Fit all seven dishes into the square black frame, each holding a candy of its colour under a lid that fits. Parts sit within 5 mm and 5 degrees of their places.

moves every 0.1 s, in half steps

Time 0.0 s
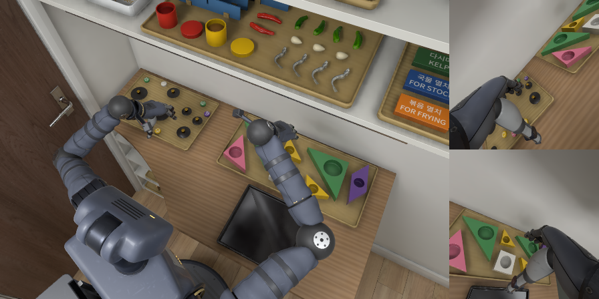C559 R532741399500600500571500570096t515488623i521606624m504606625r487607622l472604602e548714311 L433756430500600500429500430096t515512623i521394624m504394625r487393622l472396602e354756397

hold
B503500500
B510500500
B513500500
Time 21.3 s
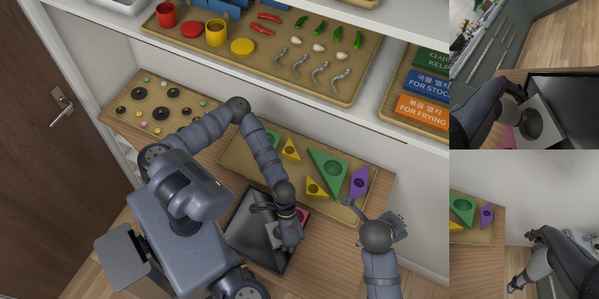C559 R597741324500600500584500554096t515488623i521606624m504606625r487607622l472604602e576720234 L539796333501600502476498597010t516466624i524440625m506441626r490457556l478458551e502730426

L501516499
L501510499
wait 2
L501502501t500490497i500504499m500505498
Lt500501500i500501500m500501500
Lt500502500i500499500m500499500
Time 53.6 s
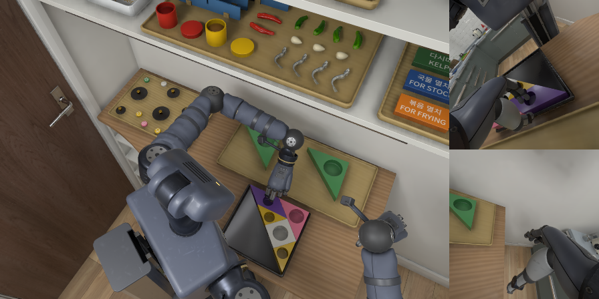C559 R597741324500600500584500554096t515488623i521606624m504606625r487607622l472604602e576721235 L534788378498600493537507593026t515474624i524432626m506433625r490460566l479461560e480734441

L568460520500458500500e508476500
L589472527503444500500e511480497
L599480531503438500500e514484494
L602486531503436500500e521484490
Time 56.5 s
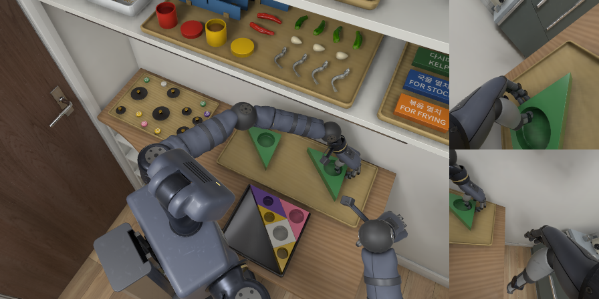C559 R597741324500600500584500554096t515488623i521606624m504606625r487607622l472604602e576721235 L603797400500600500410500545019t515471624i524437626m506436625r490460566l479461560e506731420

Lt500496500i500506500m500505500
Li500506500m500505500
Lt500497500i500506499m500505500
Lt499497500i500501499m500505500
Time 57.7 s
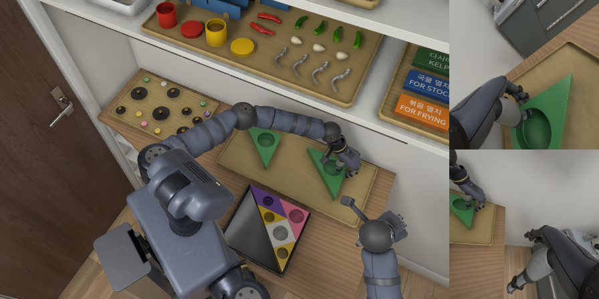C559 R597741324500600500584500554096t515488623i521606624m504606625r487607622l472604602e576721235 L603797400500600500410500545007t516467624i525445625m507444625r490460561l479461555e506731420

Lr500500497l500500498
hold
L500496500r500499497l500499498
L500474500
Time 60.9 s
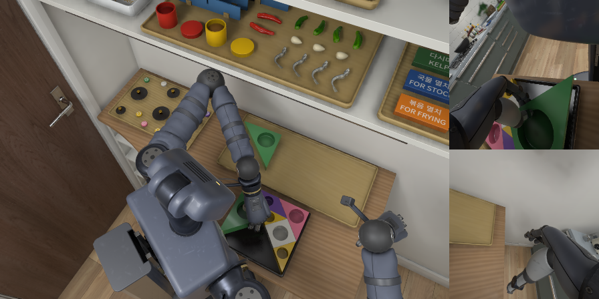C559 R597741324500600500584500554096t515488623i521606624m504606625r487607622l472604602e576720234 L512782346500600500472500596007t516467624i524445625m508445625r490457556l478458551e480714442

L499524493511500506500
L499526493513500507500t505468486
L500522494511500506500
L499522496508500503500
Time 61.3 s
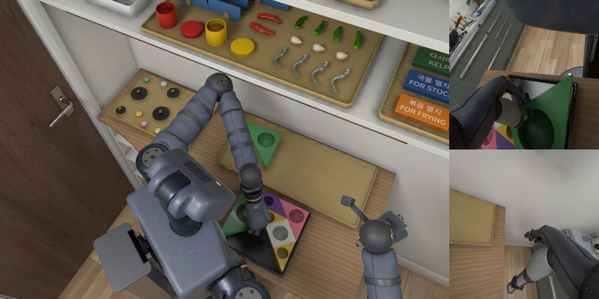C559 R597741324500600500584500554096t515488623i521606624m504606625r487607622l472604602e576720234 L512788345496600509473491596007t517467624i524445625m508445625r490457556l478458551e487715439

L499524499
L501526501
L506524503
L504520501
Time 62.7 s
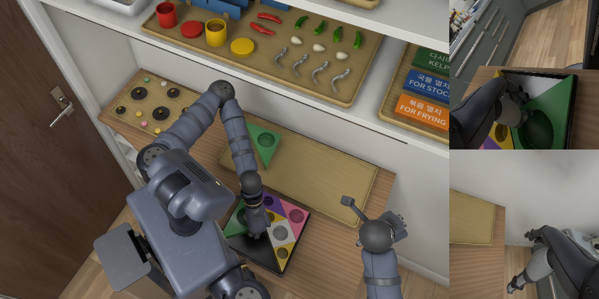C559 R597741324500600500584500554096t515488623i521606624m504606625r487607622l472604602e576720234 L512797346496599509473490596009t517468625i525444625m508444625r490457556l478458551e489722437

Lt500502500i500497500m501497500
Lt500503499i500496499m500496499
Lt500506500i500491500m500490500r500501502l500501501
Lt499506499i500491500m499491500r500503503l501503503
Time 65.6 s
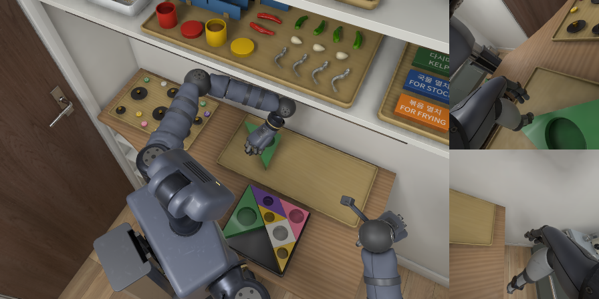C559 R597741324500600500584500554096t515488623i521606624m504606625r487607622l472604602e576720234 L520786424501600499587499549027t516474624i524433625m507433625r490460566l479461559e470719447

L508518568503534503500
L504514547503524503500
L503510523
L501504507503504500500
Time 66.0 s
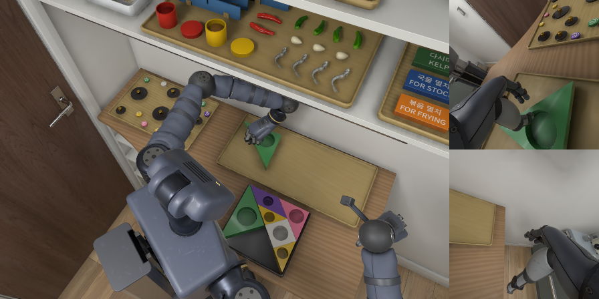C559 R597741324500600500584500554096t515488623i521606624m504606625r487607622l472604602e576720235 L521789435500600499595501533027t516474624i524433625m507432625r490460566l479461559e472720446

hold
hold
L500520497
L500538497501498499500
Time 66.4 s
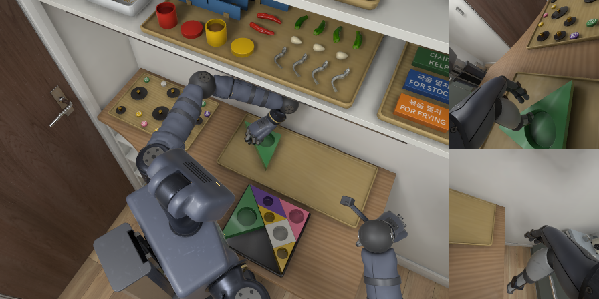C559 R597741324500600500584500554096t515488623i521606624m504606625r487607622l472604602e576720235 L521790435500600500595500532027t516474624i524433625m507432625r490460566l479461559e473721446

L501542499
L500534500
L500520500
hold
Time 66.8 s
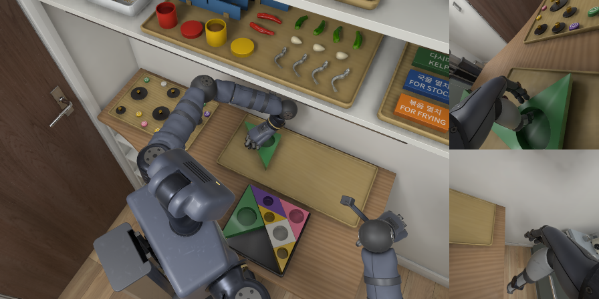C559 R597741324500600500584500554096t515488623i521606624m504606625r487607622l472604602e576721235 L521797435500600501594500533027t516474624i524433625m507432625r490460566l479461559e474725445

hold
hold
Lt499495500i500504500m500505500
hold
Lt500495500i500504500m500506500
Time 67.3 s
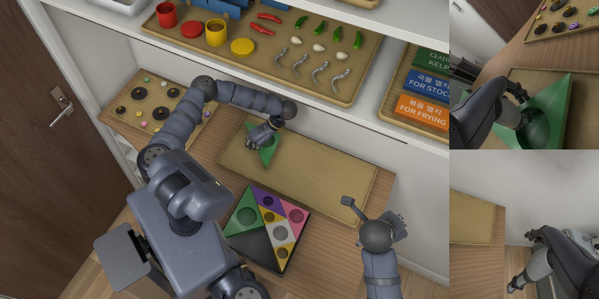C559 R597741324500600500584500554096t515488623i521606624m504606625r487607622l472604602e576721235 L521797435500600501594499533020t515471624i524435625m507436626r490460566l479461559e474725445

Lt500496500i500504500m500506500
Lt500496500i500504500m500506500
Lt500496500i500505500m500506500
Lt500496500i500505500m500500499
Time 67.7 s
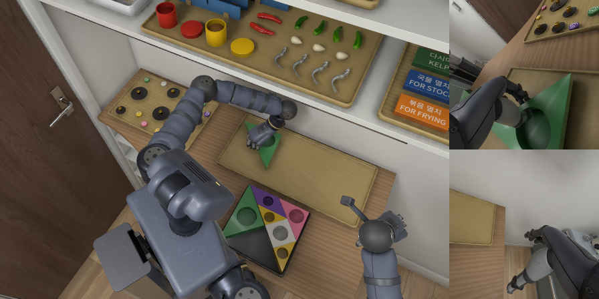C559 R597741324500600500584500554096t515488623i521606624m504606625r487607622l472604602e576721235 L521797435500600501594499533011t515467625i524440625m507442626r490460566l479461559e474725445

Lt500500499i500505500
Lt500498499i500501500m499501499
Lt501491497i499503498m499507498r500500499
Lt501483495i498506497m499510497r500500497l500500498
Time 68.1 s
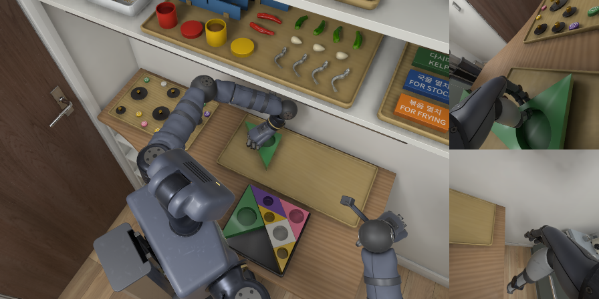C559 R597741324500600500584500554096t515488623i521606624m504606625r487607622l472604602e576721234 L521797435500600501594499533008t515466624i524443625m506443625r490460565l479461559e474725445

Lt502478493i498509497m499511496
Lr500500497l501500497
Lt502480493i499509497r500500497
Ll501499497
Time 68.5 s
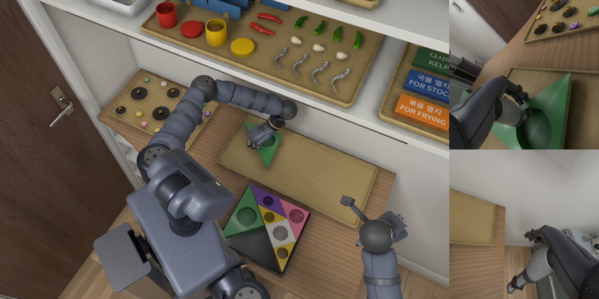C559 R597741324500600500584500554096t515488623i521606624m504606625r487607622l472604602e576720234 L521797435500600501594500533007t515465624i524443625m505443626r491460561l479461556e474725445

Lm500510495r500500497
hold
L499488499r499500497l500500498e499488501
L499464499e497476503
L500442500
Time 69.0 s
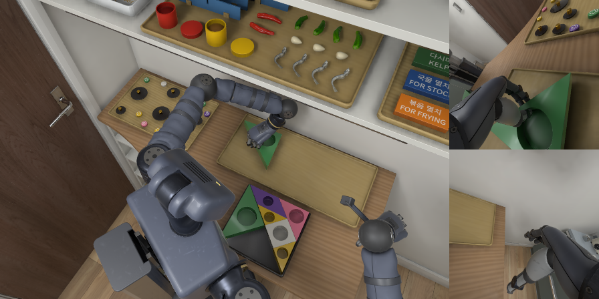C559 R597741324500600500584500554096t515488623i521606624m504606625r487607622l472604602e576721235 L521794434500600501594500533007t515465624i524443625m506444625r490460558l479460553e473722446

L500432500r500499498l500499498
L499436487500498500500
L496440465500494500500e493462501
L493452439500488500500e499456499
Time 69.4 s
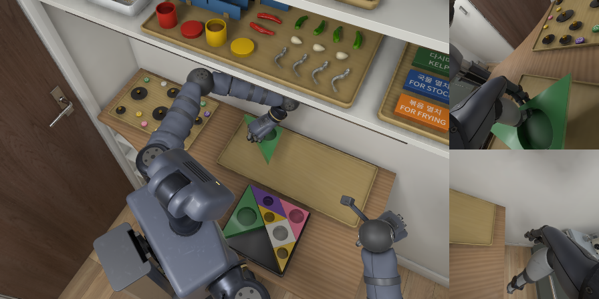C559 R597741324500600500584500554096t515488623i521606624m504606625r487607622l472604602e576720234 L521781431500600500594499535007t515465624i524443625m506444625r490459556l479459551e471716446

L492466415500484500500r500498500l500499499e503472497
L489480401500482500500e507484496
L490484397500480500500
L490488397500480500500
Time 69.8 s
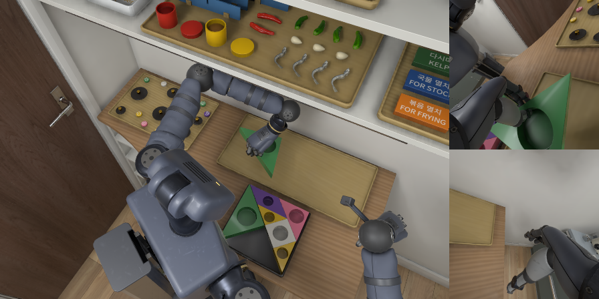C559 R597741324500600500584500554096t515488623i521606624m504606625r487607622l472604602e576721235 L519775411500600501588499547007t515465624i524443625m506444625r490457556l478458550e473711445

L490490397499480499500
L490492397497480500500
L490494397497480500500
L490498397499480499500
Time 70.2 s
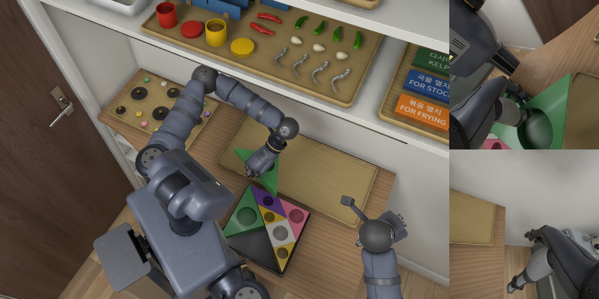C559 R597741324500600500584500554096t515488623i521606624m504606625r487607622l472604602e576721235 L517773389500600501581500559007t515465624i524443625m506444625r490457556l478458550e477711444

L490500394499480499500
L490504394499480499500
L490506397499480499500e544498473
L490508397499480499500
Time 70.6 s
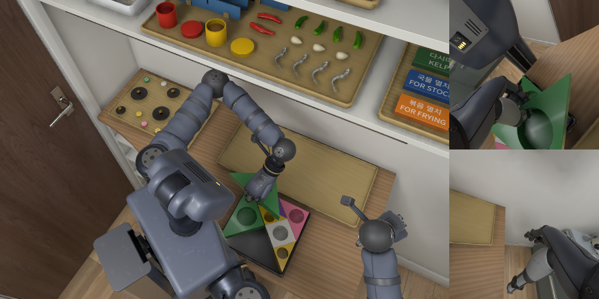C559 R597741324500600500584500554096t515488623i521606624m504606625r487607622l472604602e576721235 L515774366500600501571499570007t515465624i524443625m506444625r490457556l478458550e486712439

L490510397499480499500
L492514395499480499500
L492516395499480499500e557498455
L492518398499480499500e557496449
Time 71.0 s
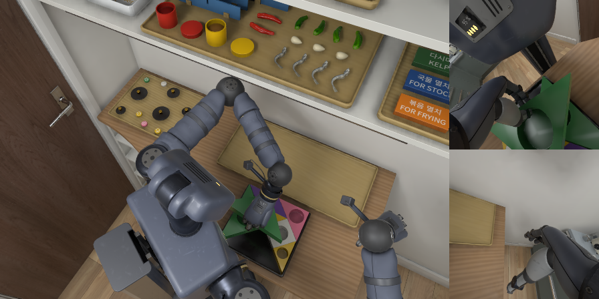C559 R597741324500600500584500554096t515488623i521606624m504606625r487607622l472604602e576721235 L512777344500600501560499580007t515465625i524443625m506444625r490457556l478458550e498712430

L492520401499482499500e555498445
L493518414497484500500e548502446
L496514434499488499500t500480493m500510495r499500499e537498455
L497510460499492499500e521498473
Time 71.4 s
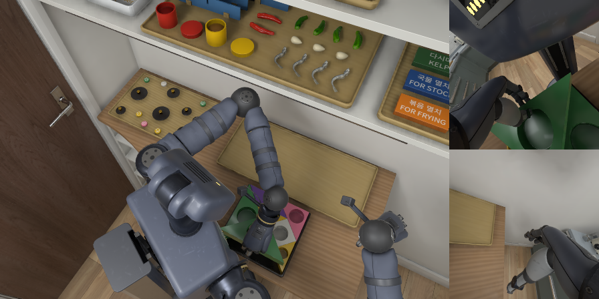C559 R597741324500600500584500554096t515488623i521606624m504606625r487607622l472604602e576720235 L511781326499600501550499586007t515466625i524443625m506444625r490457556l478458550e508712418

L497504483
L499498496499498499500
L500498500
hold
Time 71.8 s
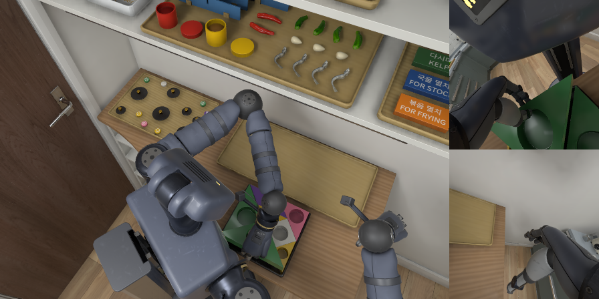C559 R597741324500600500584500554096t515488623i521606624m504606625r487607622l472604602e576720234 L510782324500600500549500587007t515466625i524444625m507444625r489457556l478458550e509711417

hold
L499512496504500496500
L497526494510500493500
L496528493513500493500
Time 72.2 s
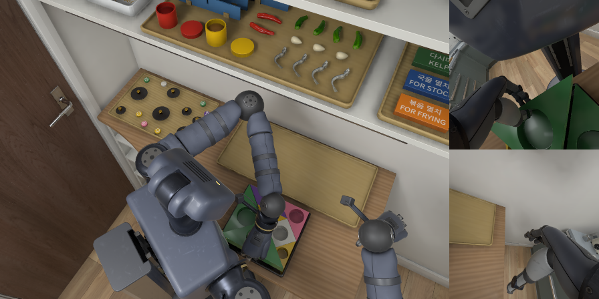C559 R597741324500600500584500554096t515488623i521606624m504606625r487607622l472604602e576720234 L510784323502600504549496587007t515466625i524444625m507444625r489457556l478458550e511711414

L496522493510500493500
L496522496507500496500
L499524499
L503526503e504508496
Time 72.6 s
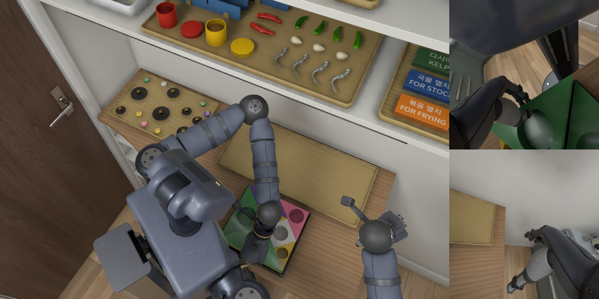C559 R597741324500600500584500554096t515488623i521606624m504606625r487607622l472604602e576720234 L510790322505599509548489587007t515466625i524444625m507444625r489457556l478458550e514710410

L504524504e503506497
L503520503
L500516503
L499514501
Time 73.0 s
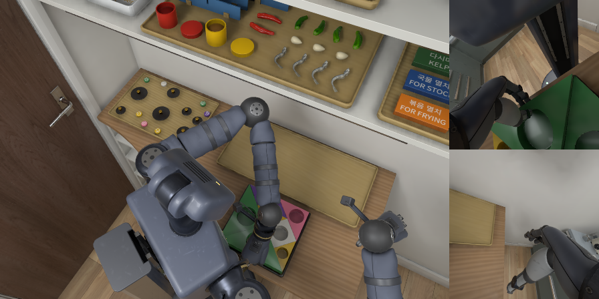C559 R597741324500600500584500554096t515488623i521606624m504606625r487607622l472604602e576720234 L511795323505599509548490587007t515466625i524444625m507444625r489457556l478458550e514712409

L497514500
L499508499t501479492i498507497
hold
hold
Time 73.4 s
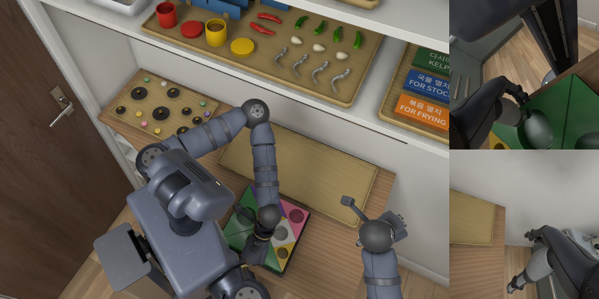C559 R597741324500600500584500554096t515488623i521606624m504606625r487607622l472604602e576720234 L511797323505599509548490587007t515466625i523444625m507444625r489457556l478458550e514713409

hold
L500500500t501489497i500504499m499505498
Lt500501500i501500500m500501500
Lt500502500i500498500m500499500
Lt500502500i499497500m500497500
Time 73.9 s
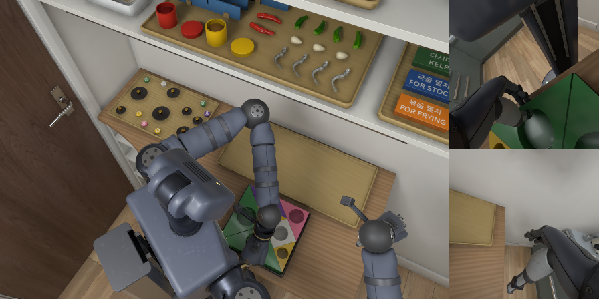C559 R597741324500600500584500554096t515488623i521606624m504606625r487607622l472604602e576720234 L511797323505599509548490587010t515468625i524443625m507443625r489457556l478458550e515713409

Lt500503500i500496500m500496500
Lt500506499i500492500m500491499r500501502l500501501
Lm500492500r501503503l500501503
Li500495500r500502506l501502506
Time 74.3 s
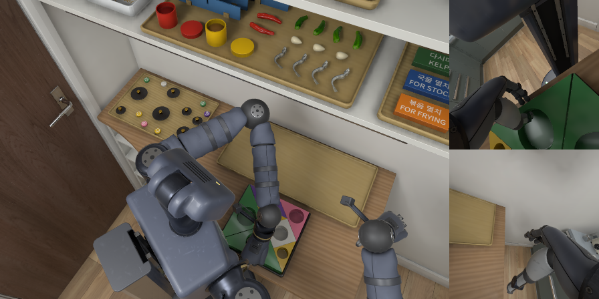C559 R597741324500600500584500554096t515488623i521606624m504606625r487607622l472604602e576720234 L511797323506599509548489587023t515473624i524435625m507435625r490459557l478459551e515713409

Lt500501500r500501504l501501504
Li500499500r500500503
Lr500500502l500500502
Lr500500502
Lr500500502
Lr500500502l500500502
